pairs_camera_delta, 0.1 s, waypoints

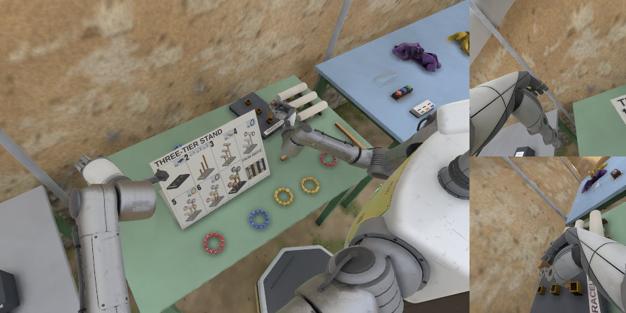R 170 -224 1252, -67 -56 49, 74 -53 41, 11, tips 16 35 134, 25 62 136, 6 62 135, -11 61 131. L -327 60 742, -32 31 89, 69 72 0, 104, tips 9 10 133, 25 -112 135, 6 -113 135, -11 -113 131. Base. Camera 1038, 4 -56 -83

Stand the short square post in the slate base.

R: position x=+1 y=+4 z=+6 rotation rx=-0.2 ry=+0.2 rz=-0.1 grip=-11 thumb thumb_x=-3 thumb_y=+23 thumb_z=-9 index index_x=-2 index_y=-14 index_z=-5 middle middle_x=+0 middle_y=-5 middle_z=-2 ring ring_x=+0 ring_y=-4 ring_z=-2 | L: position x=-1 y=+0 z=+0 rotation rx=+0.2 ry=+0.2 rz=-0.2 | base forward=+0 left=+0 turn_left=+0.0
